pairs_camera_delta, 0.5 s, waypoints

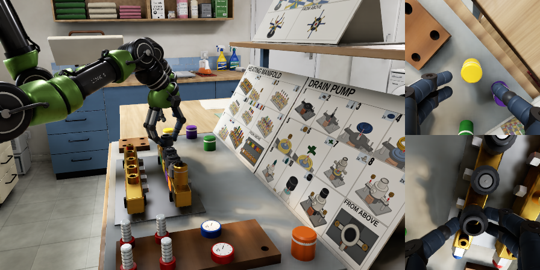R -100 7 893, 2 96 29, -81 19 -55, 29, tips 0 -23 145, 12 23 146, -12 23 146. L -123 -71 1147, 2 95 30, 58 -26 77, 54, tips 0 36 145, 12 -35 146, -12 -35 146. Base. Camera 377, -2 -95 -30

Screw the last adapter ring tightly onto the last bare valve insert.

R: position x=+0 y=+16 z=+5 rotation rx=+0.5 ry=+20.7 rz=+6.5 grip=-15 thumb thumb_x=+0 thumb_y=+11 thumb_z=-3 index index_x=+0 index_y=-9 index_z=-3 middle middle_x=+0 middle_y=-8 middle_z=-3 | L: position x=+0 y=+0 z=+0 rotation rx=+0.0 ry=+0.1 rz=+0.0 grip=+1 thumb thumb_x=+0 thumb_y=+0 thumb_z=+0 index index_x=+0 index_y=+0 index_z=+0 middle middle_x=+0 middle_y=+0 middle_z=+0 | base forward=+0 left=+0 turn_left=+0.0
